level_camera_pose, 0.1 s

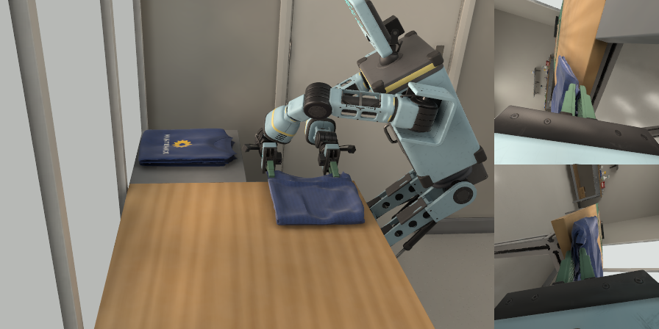R 336 867 1634, 6 26 -96, 2 -97 -26, 12. L 110 861 1621, 6 25 -97, -2 97 25, 7. Base. Camera 874, 1 45 89, 100 -3 0
R584717658506526404502403474012 L527715655506525403498597525007 B500500500

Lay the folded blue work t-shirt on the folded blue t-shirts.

R584716658506526404502403474011 L527715655506525404499597525005
